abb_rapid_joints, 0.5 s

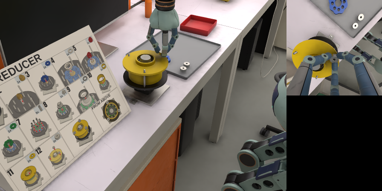R joints -15 23 111 -4 38 -167, 423 120 145, 0 0 -100, -100 -8 0, 18, tips 0 -17 146, 15 7 145, -14 10 146. Torso joints 253. Base. Camera -3 918 657, 42 -67 -61, -85 -53 0
MoveAbsJ [-15.3,22.7,110.9,-4.0,37.6,-166.6], vmax, fine, tool0;
g_MoveTo 17.8;
Set_thumb [0.0,-16.8,146.4];
Set_index [14.9,6.8,145.5];
Set_middle [-14.4,10.2,146.3];
Set_torso [253.3];
Set_base [0.0,0.0,0.0];

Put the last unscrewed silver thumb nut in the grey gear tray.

MoveAbsJ [-13.4,19.3,110.4,-3.2,41.5,-155.1], vmax, fine, tool0;
g_MoveTo 2.9;
Set_thumb [0.0,-4.7,140.3];
Set_index [-1.6,1.0,136.7];
Set_middle [0.4,-1.9,137.4];
Set_base [-0.1,0.0,0.0];
